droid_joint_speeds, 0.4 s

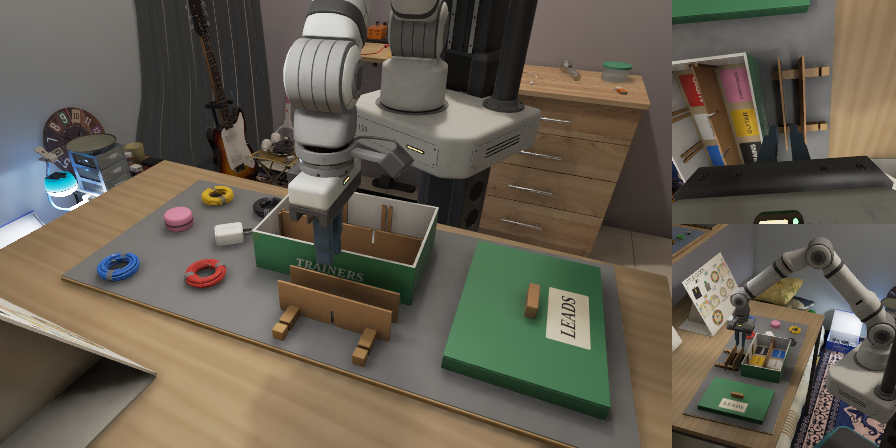R joints -31 40 94 0 46 -86, 554 298 105, -1 0 -100, 89 45 -1, 16. Torso joints 484. Camera 858 672 456, -54 -64 -54, -76 65 -1

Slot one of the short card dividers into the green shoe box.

[0.00, 0.14, 0.03, -0.01, -0.20, 0.01, 0.86, 0.000]
